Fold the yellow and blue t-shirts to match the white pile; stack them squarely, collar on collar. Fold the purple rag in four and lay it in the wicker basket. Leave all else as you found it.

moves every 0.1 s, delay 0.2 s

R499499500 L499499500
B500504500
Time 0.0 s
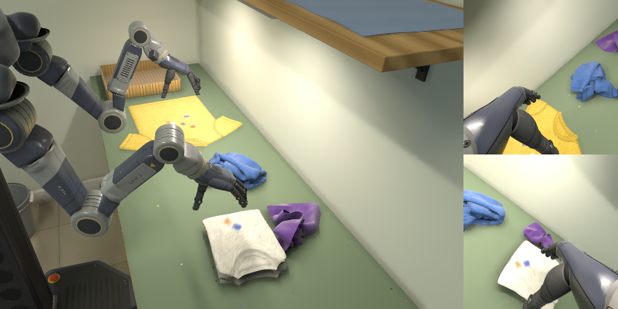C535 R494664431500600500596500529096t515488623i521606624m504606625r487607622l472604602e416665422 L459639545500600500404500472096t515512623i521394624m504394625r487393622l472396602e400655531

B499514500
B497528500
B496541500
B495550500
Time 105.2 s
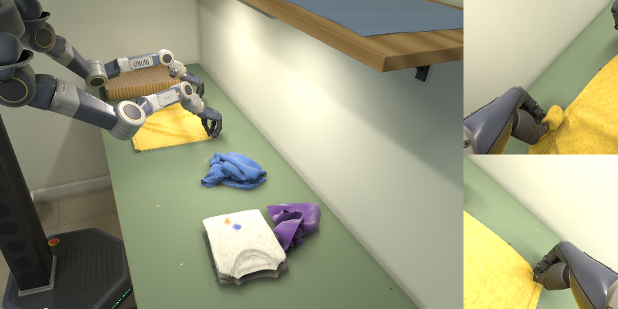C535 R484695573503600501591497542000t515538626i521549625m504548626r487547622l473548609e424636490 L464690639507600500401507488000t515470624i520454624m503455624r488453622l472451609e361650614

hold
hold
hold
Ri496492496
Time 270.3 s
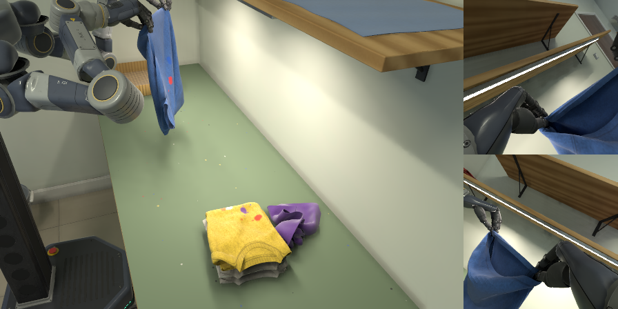C535 R437579529546572552561432541000t511543625i520551626m503552626r487547622l473549610e440589433 L444579592563571469431570518000t514461626i521449626m503452626r487453622l472451609e372634610

R486502518501493501500 L500501515501502499500
R487502518501494502500 L500501515501502499500
R487501518500494502500 L500501513501502499500
R486501519500493501500e501498515 L500502513502502499500
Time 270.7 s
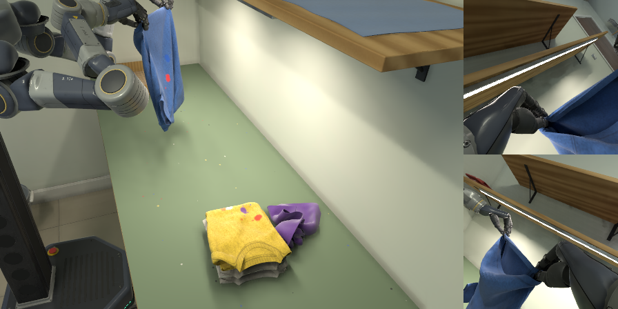C535 R431580538539572557557433547000t511543625i520551626m503552626r487547622l473549610e442590440 L445580600563571468432570522000t514461626i521449626m503452626r487453622l472451609e371633611

R486502519500493501500 L500501513502503499500
R486501518500494502500 L501500513501503500500
R487501518499494502500 L501500513501503500500
R487501518499493501500 L501501513501503499500
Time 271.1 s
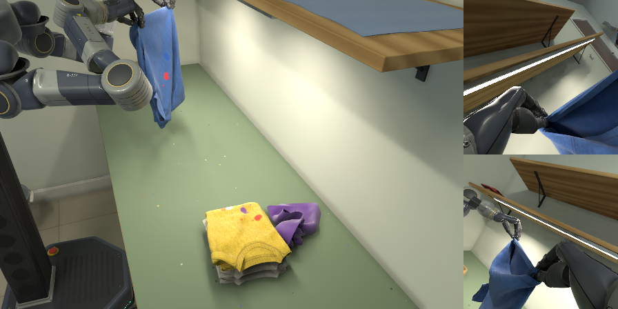C535 R426581547531573560554434552000t511543625i520551626m503552626r487547622l473549610e443589448 L445580606562570466434571526000t514461626i521449626m503452626r487453622l472451609e371631612

R486501518500493501500 L502501512501503499500
R486500518500494502500e500498514 L502500511501503500500
R487500518499494502500 L501500511502503500500
R486500518499493501500 L501501511502503500500
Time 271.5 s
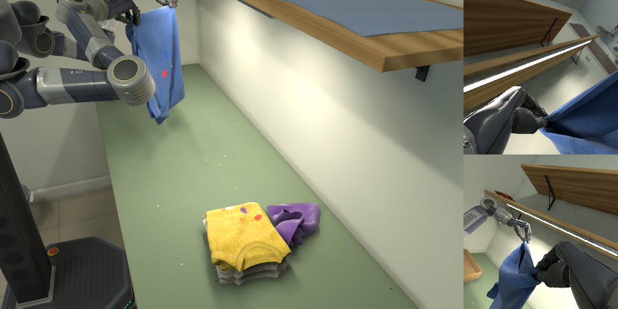C535 R420581557523575562550436558000t511543625i520551626m503552626r487547622l473549610e443588455 L446581612561570464436571530000t514461626i521449626m503452626r487453622l472451609e372628614

R486501518500493501500 L502501511501502500500
R487501518500494502500 L502501510501502499500
R487501518500494502500 L502500509501503499500
R487501518500493502500e498502513 L502500508501503500500
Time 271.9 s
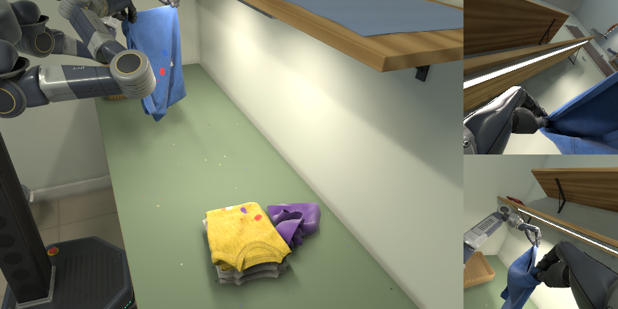C535 R414582566515576563546438564000t511543625i520551626m503553626r487547622l473549610e442589463 L447582618560571463437570534000t514461626i521449626m503452626r487453622l472451609e372625615

R487501518500493501500 L501501507502503500500
R487501518499494501500 L501501506502503500500
R486501518499494502500 L501501506501503500500
R487501518500494502500 L501502505501503500500
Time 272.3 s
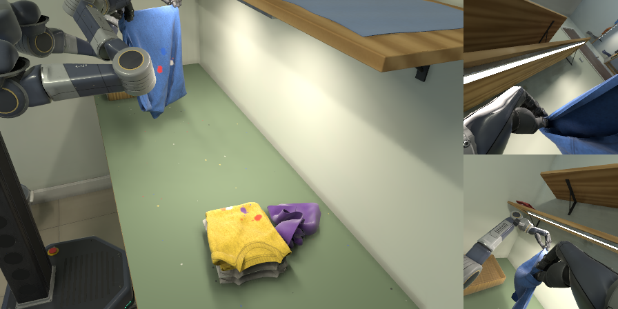C535 R408583575507577563540440569000t511543625i520551626m503553626r487547622l473549610e441589470 L448583622558572461440570538000t514461626i521449626m503452626r487453622l472451609e373621616

R487502518500494501500e496502514 L500502504501504500500
R487503518499494501500e495500515 L500502503501504500500
R487503518498495501500e494500517 L500502502502504501500
R487503518498495501500e493501518 L500504502502504501500
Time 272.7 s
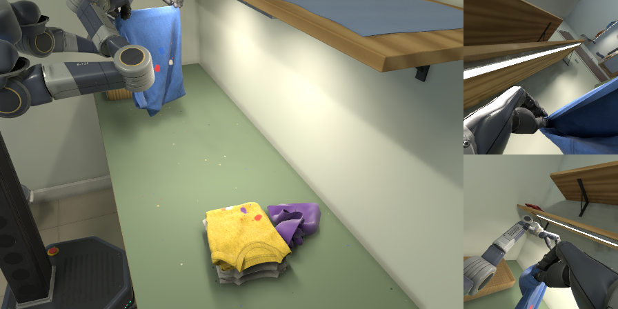C535 R403584584500578562535442573000t511543625i520551626m503553626r487547622l473549610e439590477 L449584625556572459442569542000t514461626i521449626m503452626r487453622l472451609e374618617

R487504518498495501500e494500515 L500504501501504501500
R489503514 L500503500501504501500
R492502509500498500500 L500502500501503501500
R495501503500498500500 L500500499
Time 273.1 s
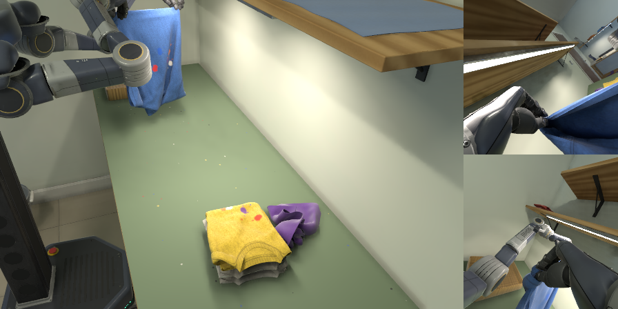C535 R397586593494581559531445578000t511543625i520551626m503553626r487547622l473549610e436589484 L449586626552574457444568547000t514461626i521449626m503452626r487453622l472451609e374615618

hold
hold
hold
R499499499
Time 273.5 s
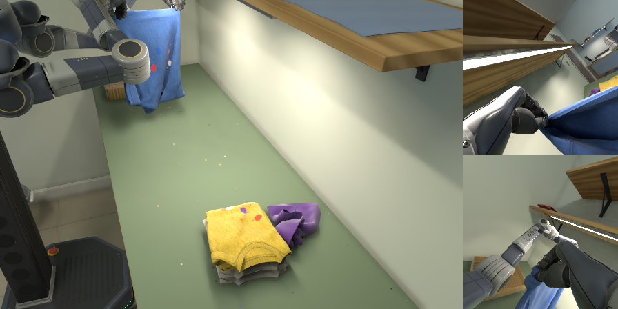C535 R396587595493581559530446578000t511543625i520551626m503553626r487547622l473549610e436590485 L449587626551574456444567549000t514461626i521449626m503452626r487453622l472451609e375614618

hold
hold
hold
hold
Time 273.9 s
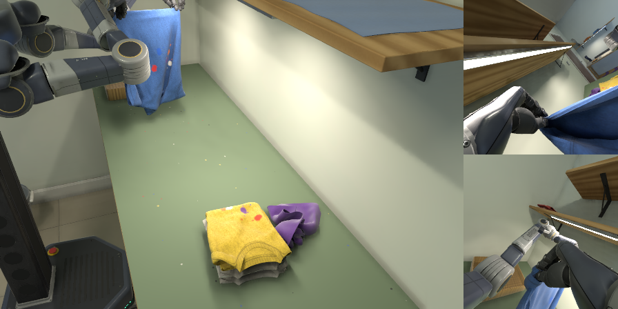C535 R396587595493581559530446578000t511543625i520551626m503553626r487547622l473549610e436590485 L449587627551574456444567549000t514461626i521449626m503452626r487453622l472451609e375614618

hold
hold
hold
hold
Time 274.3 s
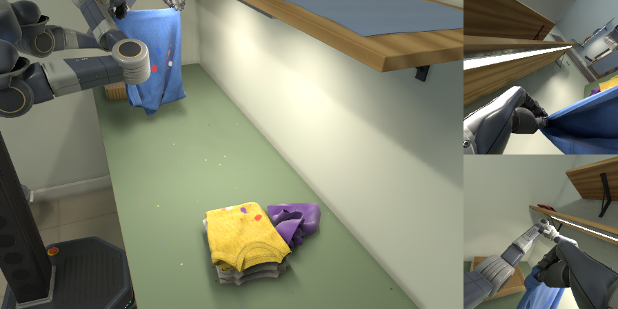C535 R396587595493581559530445578000t511543625i520551626m503553626r487547622l473549610e436590485 L449587626551574456444567549000t514461626i521449626m503452626r487453622l472451609e375614618

hold
hold
hold
hold
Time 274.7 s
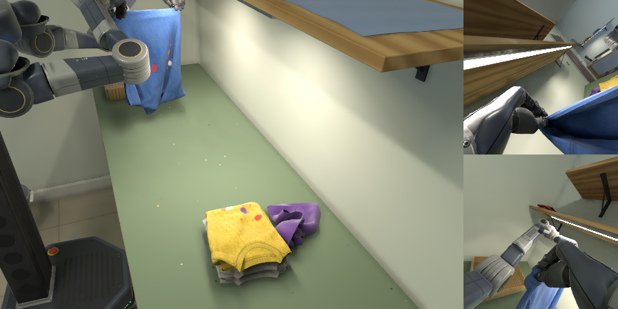C535 R396587595493581559530445578000t511543625i520551626m503553626r487547622l473549610e436590485 L449587626551574456444567549000t514461626i521449626m503452626r487453622l472451609e375614618

hold
hold
hold
hold
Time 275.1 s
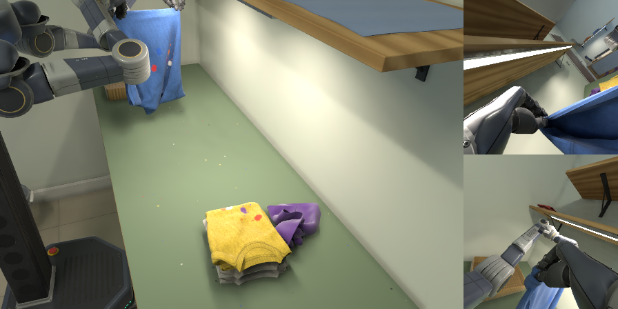C535 R396587595493581559530445578000t511543625i520551626m503553626r487547622l473549610e436590485 L449587626551574456444567549000t514461626i521449626m503452626r487453622l472451609e375614618

hold
hold
hold
hold
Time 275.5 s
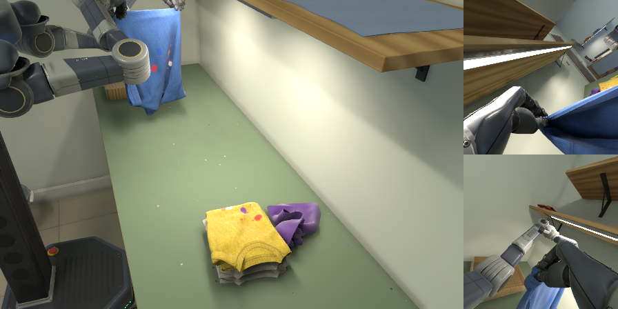C535 R396587595493581559530445578000t511543625i520551626m503553626r487547622l473549610e436590485 L449587626551574456444567549000t514461626i521449626m503452626r487453622l472451609e375614618

hold
hold
hold
hold
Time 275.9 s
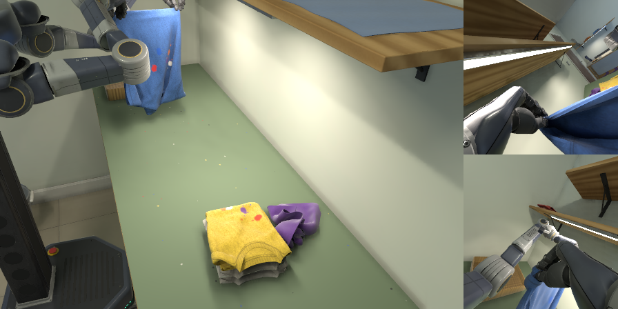C535 R396587595493581559530445578000t511543625i520551626m503553626r487547622l473549610e436590485 L449587626551574456444567549000t514461626i521449626m503452626r487453622l472451609e375614618

hold
hold
hold
hold
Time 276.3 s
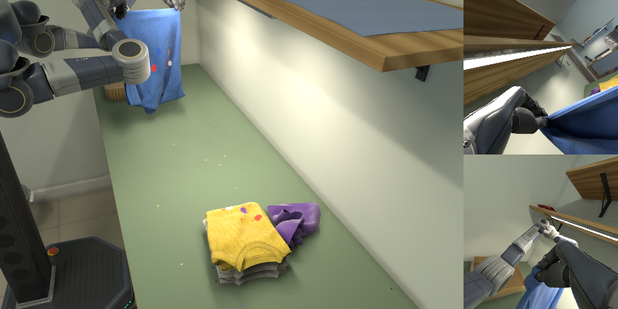C535 R396587595493581559530445578000t511543625i520551626m503553626r487547622l473549610e436590485 L449587626551574456444567549000t514461626i521449626m503452626r487453622l472451609e375614618

hold
hold
hold
hold
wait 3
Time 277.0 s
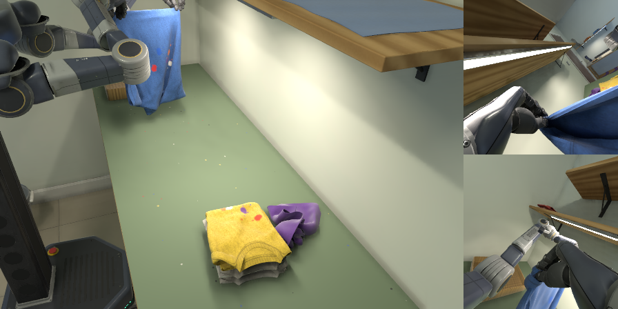C535 R396587595493581559530445578000t511543625i520551626m503553626r487547622l473549610e436590485 L449587626551574456444567549000t514461626i521449626m503452626r487453622l472451609e375614618

hold
hold
hold
hold
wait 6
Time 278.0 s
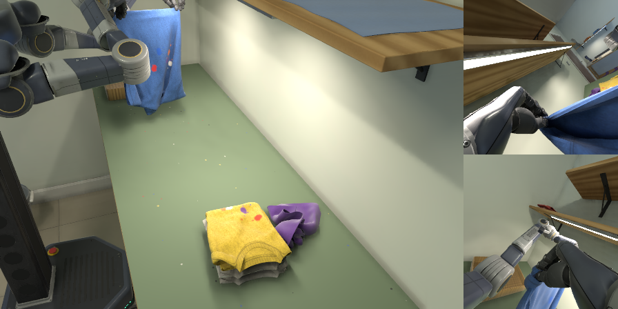C535 R396587595493581559530445578000t511543625i520551626m503553626r487547622l473549610e436590485 L449587626551574456444567549000t514461626i521449626m503452626r487453622l472451609e375614618

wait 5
R499503494 L501503492501501501500
R500508490499501501500 L503508486502502502500
R501513486498502501500 L505512480503502503500
R501516482498501501500 L507516475503503503500
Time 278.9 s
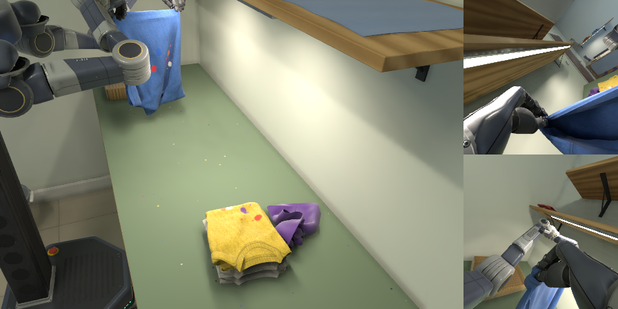C535 R396589593493581558531446579000t511543625i520551626m503553626r487547622l473549610e437591484 L450589624549576457444565551000t514461626i521449626m503452626r487453622l472451609e375616617

R503518480497501501500 L507518474503504503500e503513494
R503519480497502501500 L507518474504504504500
R503519481497503501500e505505486 L507519474504503503500
R504519480497503500500 L507519475503502503500
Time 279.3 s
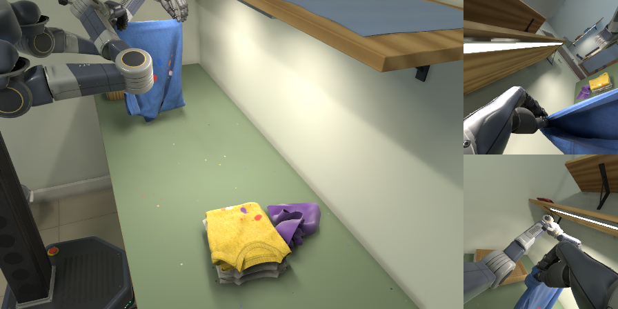C535 R398597585493583555534450580000t511543625i520551626m503553626r487547622l473549610e439595478 L453597613542581458443559557000t514461626i521449626m503452626r487453622l472451609e377622614

R504519479496503500500 L506519476502502503500
R504520479496504501500 L507520475502503502500
R504521478496504501500 L507520476502503502500
R505521478496504500500 L507520476503502502500
